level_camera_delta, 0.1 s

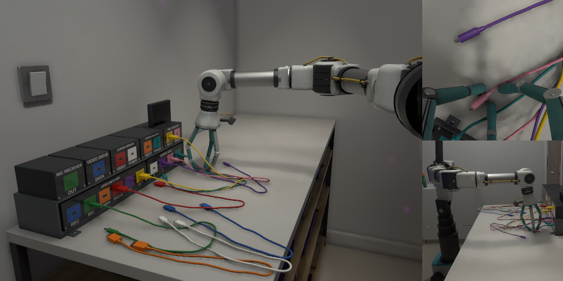R -30 381 1106, -11 99 7, -34 3 -94, 24, tips 0 -19 200, 14 8 197, -19 9 199. Base. Camera 393, 0 25 97, 100 1 0

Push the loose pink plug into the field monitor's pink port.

R500508502500500500496t500504500i500500502m504500500 B500500500
